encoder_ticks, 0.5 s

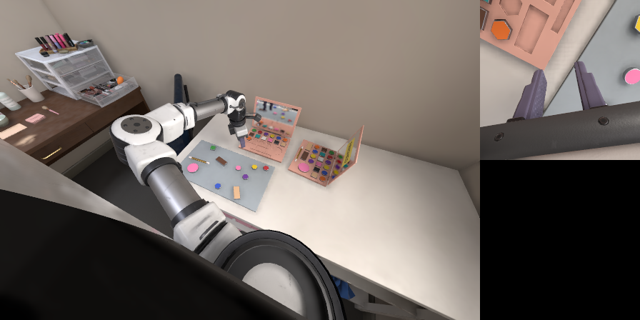R joints -74 101 104 91 -106 -69 36, 738 259 73, 9 -10 -99, -75 -66 0, 35. Torso joints 616. Base. Camera 239 32 621, 56 27 -78, 43 -90 0
1204,3198,3236,3084,846,1258,2459,35,616,0,0,2048

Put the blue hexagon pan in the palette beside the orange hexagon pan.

955,3167,3196,3300,820,1267,2729,35,617,0,0,2048
